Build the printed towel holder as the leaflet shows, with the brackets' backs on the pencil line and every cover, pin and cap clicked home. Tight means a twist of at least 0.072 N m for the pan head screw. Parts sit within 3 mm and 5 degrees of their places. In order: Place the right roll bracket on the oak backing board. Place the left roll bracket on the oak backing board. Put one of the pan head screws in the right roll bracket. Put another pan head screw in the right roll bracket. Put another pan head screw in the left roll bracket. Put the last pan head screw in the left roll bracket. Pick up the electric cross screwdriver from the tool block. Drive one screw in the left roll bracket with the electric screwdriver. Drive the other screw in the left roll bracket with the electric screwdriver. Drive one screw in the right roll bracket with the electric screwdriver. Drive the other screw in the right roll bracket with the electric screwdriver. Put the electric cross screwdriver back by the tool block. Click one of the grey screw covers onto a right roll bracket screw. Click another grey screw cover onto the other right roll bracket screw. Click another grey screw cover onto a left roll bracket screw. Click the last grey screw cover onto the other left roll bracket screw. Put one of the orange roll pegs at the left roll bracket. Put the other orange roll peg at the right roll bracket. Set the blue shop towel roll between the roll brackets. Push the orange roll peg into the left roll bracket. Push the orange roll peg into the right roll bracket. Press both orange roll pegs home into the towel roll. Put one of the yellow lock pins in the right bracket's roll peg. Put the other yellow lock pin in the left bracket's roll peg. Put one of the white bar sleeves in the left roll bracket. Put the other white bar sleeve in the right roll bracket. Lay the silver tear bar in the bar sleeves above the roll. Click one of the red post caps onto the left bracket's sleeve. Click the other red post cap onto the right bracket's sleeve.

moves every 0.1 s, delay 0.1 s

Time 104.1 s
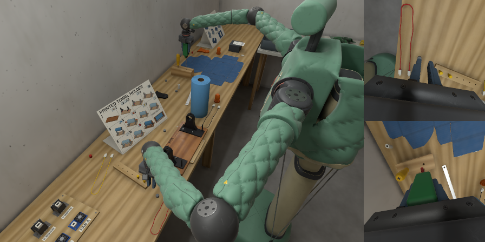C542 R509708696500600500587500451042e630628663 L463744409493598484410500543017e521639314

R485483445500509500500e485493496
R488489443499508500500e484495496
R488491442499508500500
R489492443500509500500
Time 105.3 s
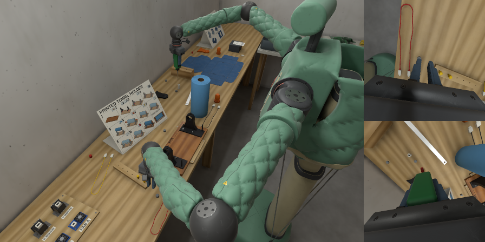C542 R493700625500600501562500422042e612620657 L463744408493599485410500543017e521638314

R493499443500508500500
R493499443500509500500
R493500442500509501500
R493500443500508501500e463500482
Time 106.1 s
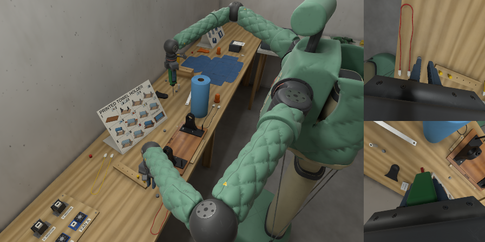C542 R485702577500600500541500409042e586617645 L463744408493599485410500543017e521638314

R494503442500508500500
R495504443500508500500e460503471
R495504442499509500500e459503468
R495504443499509501500e460503466
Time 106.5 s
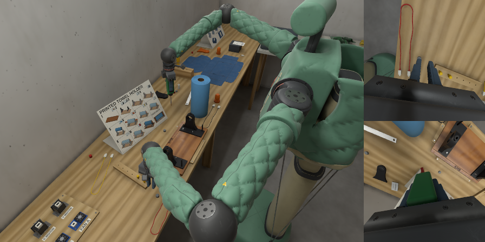C542 R482704552500600501529500404042e571617634 L463744408493599485410500543017e521638314

R496505443500508501500
R496506444500508500500
R496507442500509500500
R496507444500508500500
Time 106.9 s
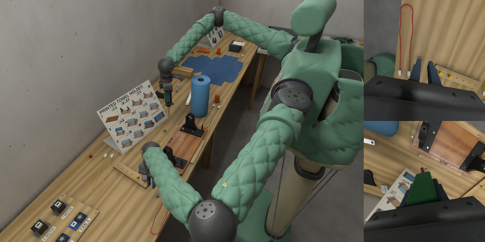C542 R479708528500600500517500401042e556619620 L463744408493599485410500543017e521638314

R497509443500507501500
R498510443e466511456
R499511445499502500500e468512455
R500512445499501500500
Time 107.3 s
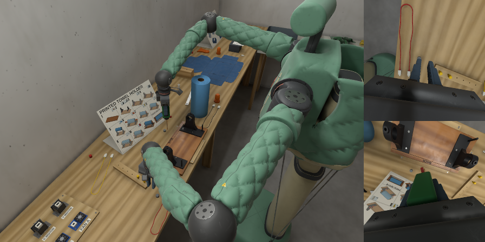C542 R477713504500600501508501400042e543621603 L463744408493599485410500543017e521638314

R500513447
R501513454 L502498501
R502512460
R502510471
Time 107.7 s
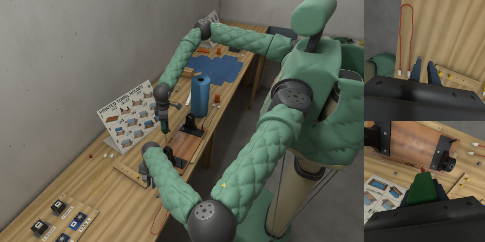C542 R476719483500600500508500400042e534627588 L463744408493599485410500543017e520638314

R503508479
R502507489
R502507496
R501504500
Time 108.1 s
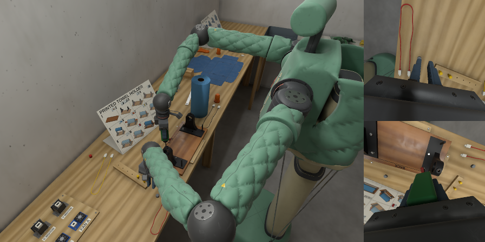C542 R477724475500600500508500400042e532630583 L463744408493599485410500543017e520638314

hold
hold
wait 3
R503497501
R503497502
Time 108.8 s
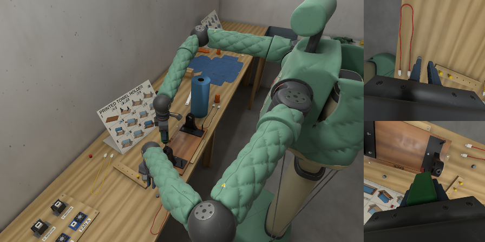C542 R477725475500600500508500400042e532630583 L463744408493599485410500543017e520638314

hold
hold
hold
hold
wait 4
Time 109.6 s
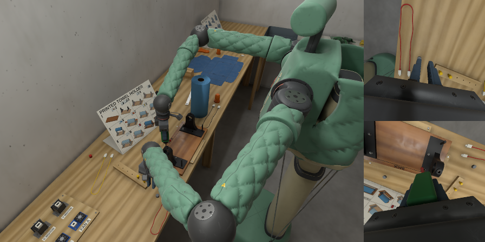C542 R477725475500600500508500400042e532630583 L463744408493599485410500543017e520638314

R499501501
R497504501
R497505501
R500504500
R501503500
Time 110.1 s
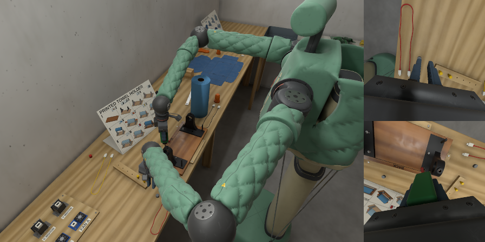C542 R475727475500600500508500400042e531632582 L463744408493599485410500543017e520638314

R502503501
R502504501
R502505501
R501506501
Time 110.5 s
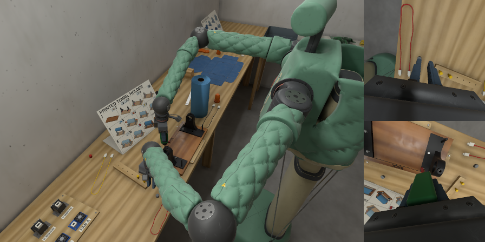C542 R476728475500600500508500400042e531632582 L463744408492599485410500543017e520638314

hold
hold
hold
hold
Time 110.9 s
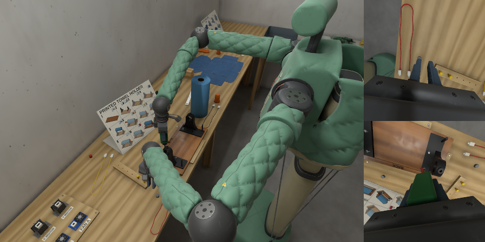C542 R475728475500600500508500400042e531632582 L463744408493599485410500543017e520638315

R502506501
R502507501
hold
hold
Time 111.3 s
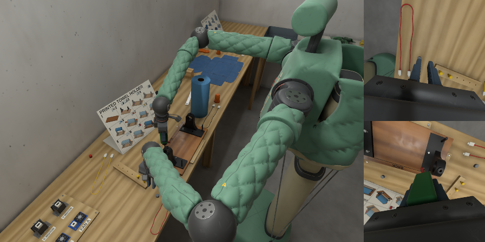C542 R475728475500600500508500400042e531632582 L463744408493599485410500543017e520638315

hold
hold
hold
R502508501
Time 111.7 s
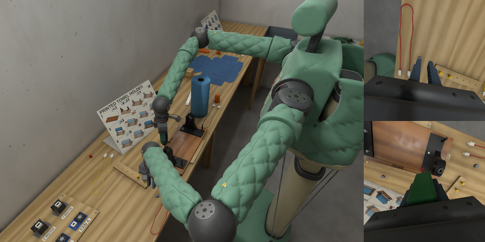C542 R475728475500600500508500400042e531632582 L463744408493599485410500543017e520638315

hold
hold
hold
hold
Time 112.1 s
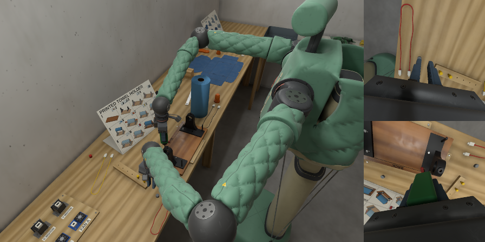C542 R475728475500600500508500400042e531633582 L463744408493599485410500543017e520638315

R503508500
hold
hold
R502508501
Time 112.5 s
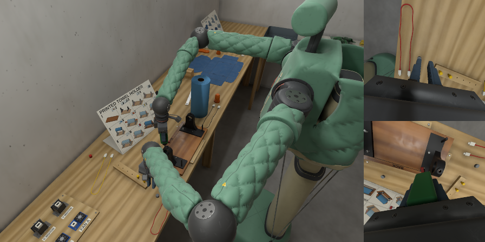C542 R475728475500600500508500400042e531632582 L463744408493599485410500543017e520638315

hold
hold
hold
hold
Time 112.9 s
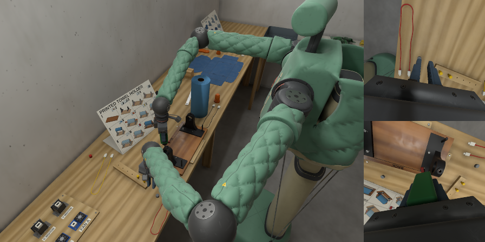C542 R475728475500600500508500400042e531633582 L463744408493599485410500543017e520638314

hold
R503508500
hold
hold
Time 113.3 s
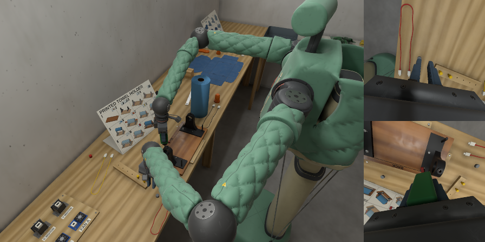C542 R475729475500600500508500400042e531633582 L463744408493599485410500543017e520638314

hold
hold
R502507501
hold
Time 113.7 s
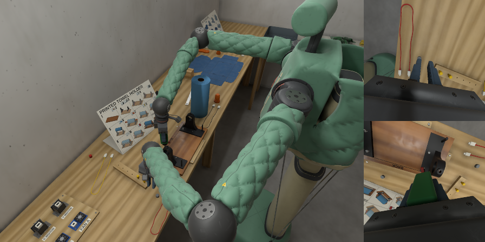C542 R475729475500600500508500400042e531633582 L463744408493599485410500543017e520638314

hold
hold
hold
hold
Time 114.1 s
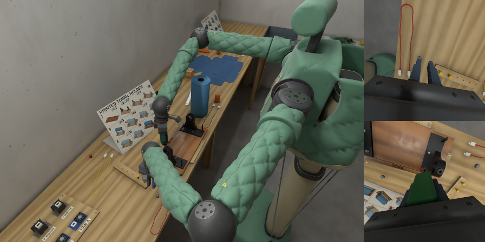C542 R475729475500600500508500400042e531633582 L463744408493599485410500543017e520638314

R502507500
hold
hold
hold
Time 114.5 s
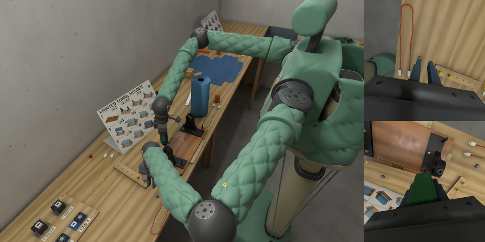C542 R475729475500600500509500400042e531633582 L463744408492599485410500543017e520638314

hold
R503502500
R503498500
R502498501500500500500
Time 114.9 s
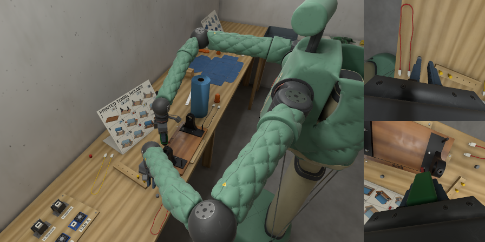C542 R475729475500600500509500400042e531633582 L463744408493599485410500543017e520638314

R502498501500499500500
R503498501500498500500
R503497500
R502495500500499500500
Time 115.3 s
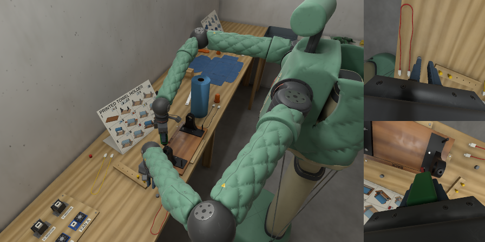C542 R475729475500600500511500401042e531633582 L463744408493599485410500543017e520638314

R502492500
R502490501
R501492501e498500495
Re497502493
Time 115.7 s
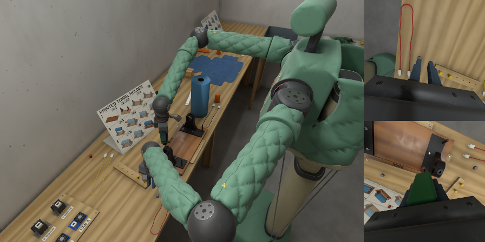C542 R475727475500600500511500401042e531631582 L463744408493599485410500543017e520638314

R502497500
hold
hold
R504488499
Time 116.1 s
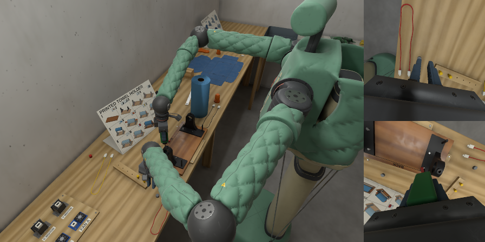C542 R475727475500600500511500401042e531631582 L463744408493599485410500543017e520638314

R509478496
R520475491500501500500
R530479486500502500500
R532491486500503501500
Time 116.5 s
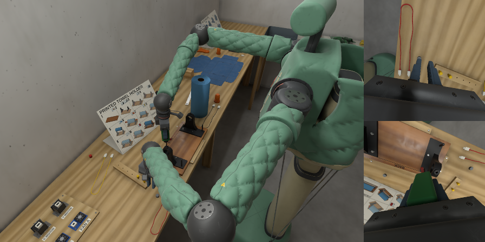C542 R481719472500600500510500401042e532626583 L463744408493599485410500543017e520638314

R528503489
R520511493e496508491
R511511496500501500500
R506510498
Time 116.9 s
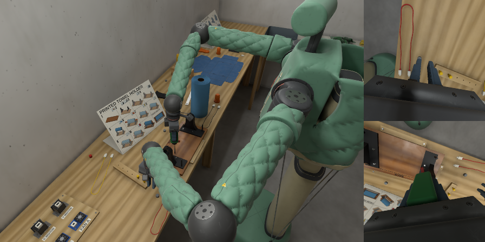C542 R490722468499600500508500400042e531626581 L463744408492599485410500543017e520638314

R504507500
R503503501
hold
hold
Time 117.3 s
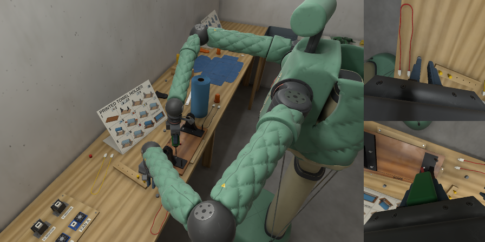C542 R491725468499600500507500400042e531628581 L463744409493599485410500543017e520638314

hold
hold
hold
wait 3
R501501501
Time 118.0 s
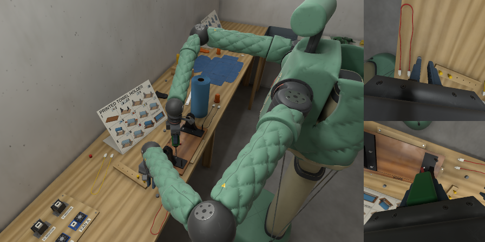C542 R491725468499600500507500400042e531628581 L463744408493599485410500543017e520638314

R499505501
R500506500
R501504500
R501504501
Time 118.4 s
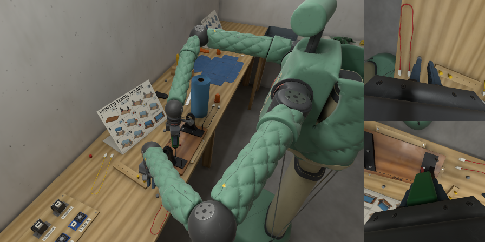C542 R491728468499600500507500400042e531629580 L463744408493599485410500543017e520638314

R501504501
R501504501
R501505501
R501506501
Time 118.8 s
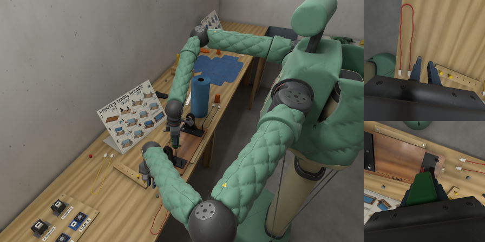C542 R491728468499600500507500400042e531630580 L463744408492599485410500543017e520638314

hold
hold
hold
hold
